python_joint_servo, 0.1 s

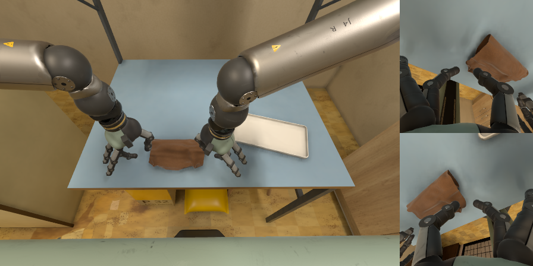R joints 115 19 -116 129 -59 -1 -41, 404 -39 71, 14 9 -99, -52 -84 -15, 26, tips 0 -22 145, 23 102 129, 0 21 146, -23 103 129. L joints 117 48 -122 131 -63 7 -70, 407 186 71, 0 -13 -99, 51 -85 12, 26, tips 0 23 145, 23 -102 129, 0 -21 147, -23 -103 129. Torso joints 676. Base. Camera 127 0 572, 57 -1 -82, -1 -100 0
right.servo_j([2.015, 0.326, -2.018, 2.248, -1.035, -0.011, -0.720])
right.gripper.move(0.026)
right.move_thumb(0.000, -0.022, 0.145)
right.move_index(0.023, 0.102, 0.129)
right.move_middle(0.000, 0.021, 0.146)
right.move_ring(-0.023, 0.103, 0.129)
left.servo_j([2.043, 0.839, -2.124, 2.288, -1.092, 0.130, -1.214])
left.gripper.move(0.026)
left.move_thumb(0.000, 0.023, 0.145)
left.move_index(0.023, -0.102, 0.129)
left.move_middle(0.000, -0.021, 0.147)
left.move_ring(-0.023, -0.103, 0.129)
torso.move(0.676)
base.move(0.000, 0.000, 0.000)

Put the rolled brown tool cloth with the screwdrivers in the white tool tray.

right.servo_j([2.001, 0.388, -2.010, 2.225, -1.026, 0.032, -0.649])
right.move_index(0.023, 0.102, 0.130)
right.move_middle(0.000, 0.021, 0.147)
right.move_ring(-0.023, 0.102, 0.129)
left.servo_j([2.035, 0.880, -2.113, 2.257, -1.094, 0.165, -1.123])
left.move_thumb(0.000, 0.024, 0.145)
left.move_middle(0.000, -0.022, 0.147)
